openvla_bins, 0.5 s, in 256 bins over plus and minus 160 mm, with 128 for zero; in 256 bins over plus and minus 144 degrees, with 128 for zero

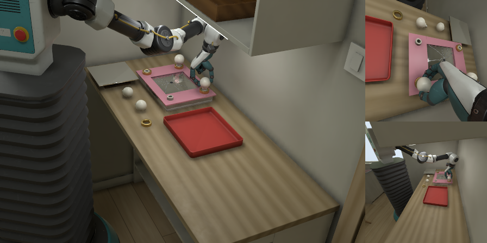R 94 -169 1969, 32 82 48, -93 19 30, 35, tips 14 23 124, 24 73 125, 6 73 125, -10 42 56, -22 42 51. Base. Camera 1033, 6 -83 -55

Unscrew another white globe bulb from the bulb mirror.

128 127 128 130 94 106 58 127 113 133 129 137 130 128 137 131 128 129 127 128 128 128 128 128 128
